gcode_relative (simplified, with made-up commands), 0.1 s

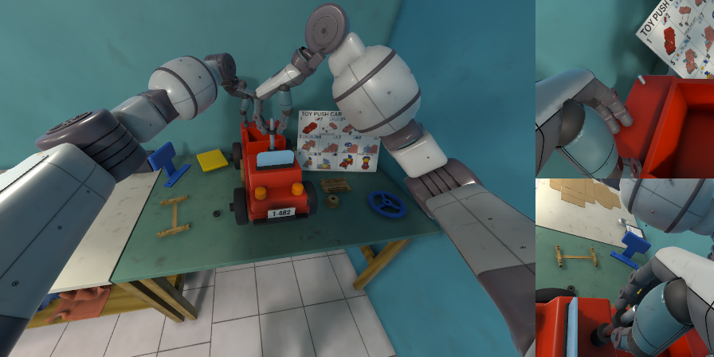R 708 -101 1174, -1 -2 -100, 48 88 -3, 22, tips 21 36 153, 34 80 155, 9 78 155. L 997 -54 1074, 0 0 -100, -72 70 0, 47, tips 21 -25 153, 34 -92 155, 9 -92 155. Base. Head -9 41. Camera 214 -12 1414, 74 -11 -66, -15 -99 0

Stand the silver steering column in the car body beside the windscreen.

T1 G91 G1 X0.0 Y0.0 Z-2.3 A0.0 B0.0 C0.0 S6.7
T2 G91 G1 X0.0 Y0.0 Z0.0 A0.0 B0.0 C0.0 S47.8
